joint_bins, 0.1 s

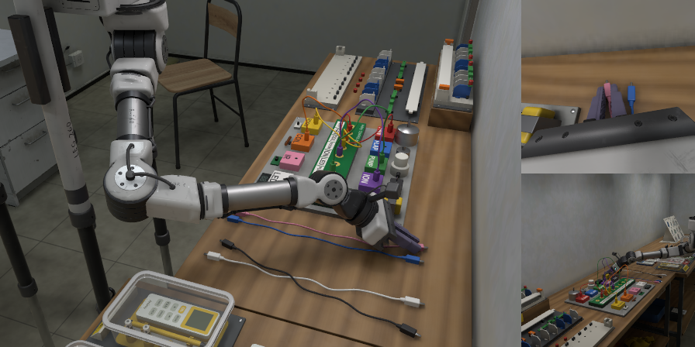R joints 73 67 -99 102 -143 36 35, 870 -105 12, 80 17 -57, 21 -98 0, 11. Torso joints 643. Base. Camera 799 -908 677, -25 80 -55, 95 30 0

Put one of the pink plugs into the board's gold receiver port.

128 134 131 131 134 132 128 0 128 128 128 128
